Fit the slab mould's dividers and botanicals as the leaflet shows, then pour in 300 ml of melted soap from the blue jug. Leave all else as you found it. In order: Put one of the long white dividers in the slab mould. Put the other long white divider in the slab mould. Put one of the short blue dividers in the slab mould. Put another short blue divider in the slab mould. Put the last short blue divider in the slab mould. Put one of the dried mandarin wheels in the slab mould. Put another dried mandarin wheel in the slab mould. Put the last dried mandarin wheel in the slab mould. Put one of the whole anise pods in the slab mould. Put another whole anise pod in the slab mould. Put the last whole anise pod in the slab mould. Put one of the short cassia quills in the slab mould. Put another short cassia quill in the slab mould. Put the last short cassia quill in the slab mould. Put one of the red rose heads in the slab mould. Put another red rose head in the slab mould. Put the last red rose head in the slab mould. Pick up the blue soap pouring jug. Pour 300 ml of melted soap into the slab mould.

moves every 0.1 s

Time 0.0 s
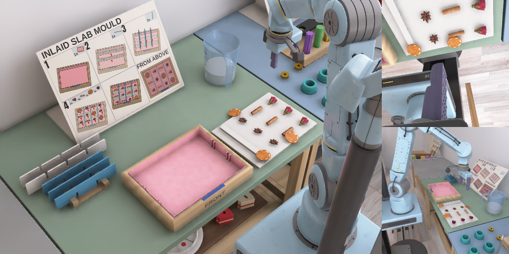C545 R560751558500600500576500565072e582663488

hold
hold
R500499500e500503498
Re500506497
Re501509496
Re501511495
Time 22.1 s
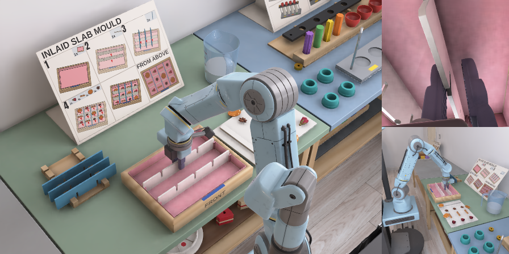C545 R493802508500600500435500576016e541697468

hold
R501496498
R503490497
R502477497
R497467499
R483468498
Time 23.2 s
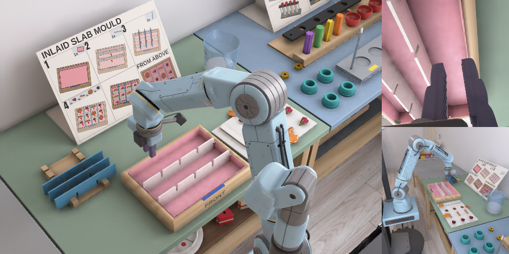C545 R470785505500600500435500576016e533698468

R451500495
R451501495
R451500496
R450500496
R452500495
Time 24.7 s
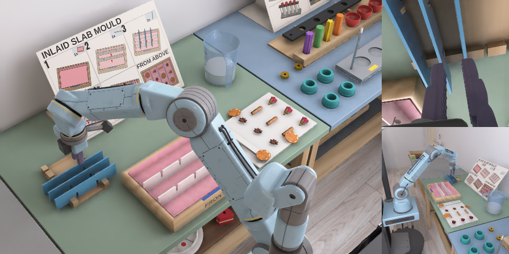C545 R423789501500600500435500576016e500718478

R484528503
R489531502
R495528501
R497518502
R497508504
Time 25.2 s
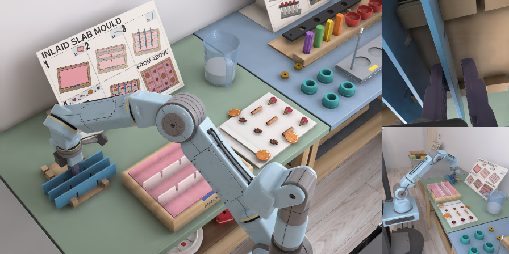C545 R419803502500600499435501576016e494726481

R498503503
hold
hold
R500499500500500500484
hold
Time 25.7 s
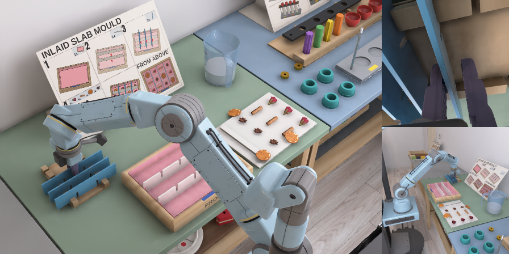C545 R418803503500600499435500576012e493727481

hold
hold
hold
hold
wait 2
R500492499
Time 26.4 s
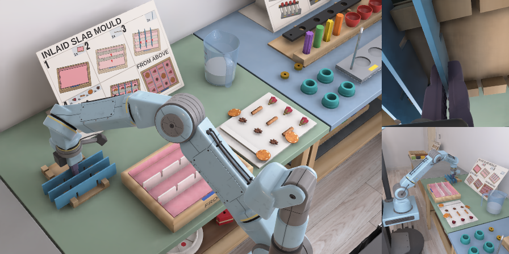C545 R418803503500600499435501576003e493727481

R500482499
R500470500
R501463500e507491496
R507464499500503500500
R513473498500507500500
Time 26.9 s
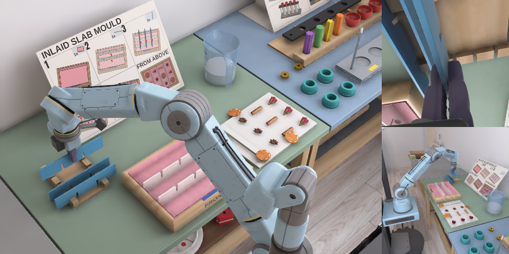C545 R420786503500600500438500578003e497722479

R518483497500512500500
R522492496500516500500
R524498496500518500500
R526499495500518499500
R526500495500517499500
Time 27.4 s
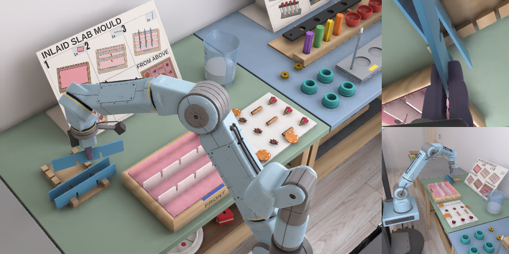C545 R433783500500600500464500593003e507712474

R526500495500518500500
R526500496500518500500
R527499495500518500500
R526500495500517500500
R525500495500517500500
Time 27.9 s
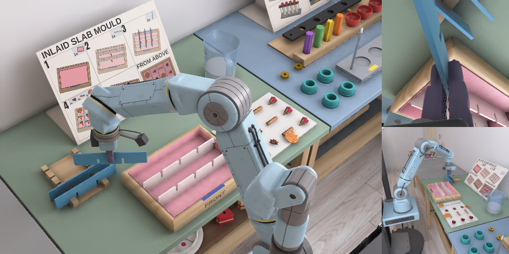C545 R446783498500600500495500600003e517703468

R525500496499518500500
R527499496499518500500
R527500495500518499500
R526500495500518499500
R525500495500517500500
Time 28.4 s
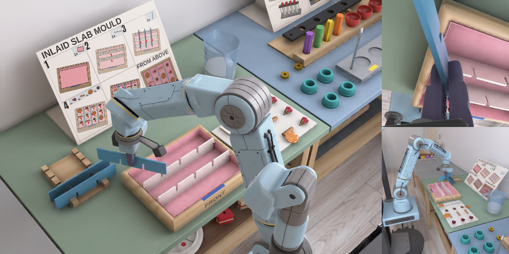C545 R461783495500600500529500596003e526697460

R526500496500517500500
R526499495500518500500
R526500495500518500500
R527500495500518499500
R525500496500517499500
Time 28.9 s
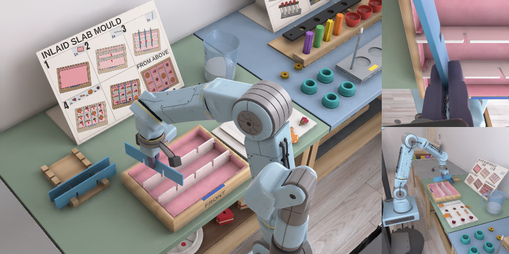C545 R476783492500600500562500578003e535693452

R522502496500517500500
R518505496500516500500
R514510498500510500500
R509513498
R505509499
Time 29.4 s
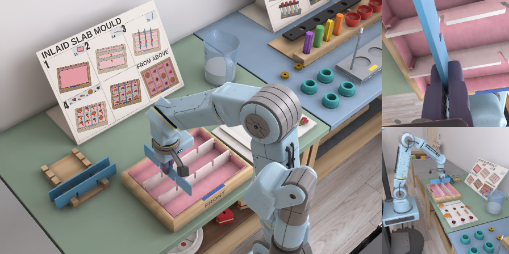C545 R484787491500600500576500565003e539691448

hold
hold
hold
R500505501
R500510502
R500513501
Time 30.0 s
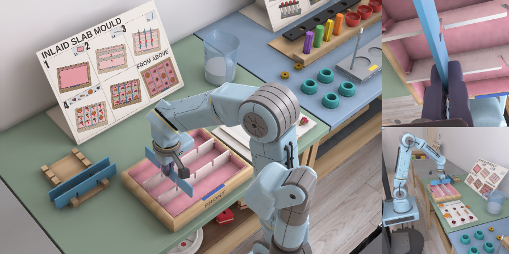C545 R485790491500600500576500565003e538692450

R501512500
R501513500
R500513500500501500500
R499514500
R499515501
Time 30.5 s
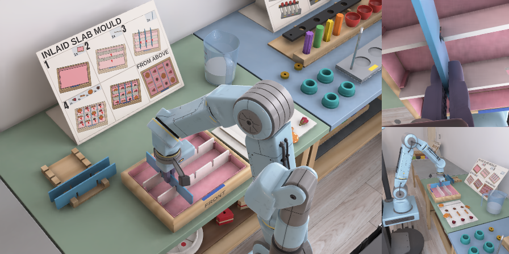C545 R485797491500600500576500565004e535693453

R499515502
R499512502500500500510
hold
R499503501
hold
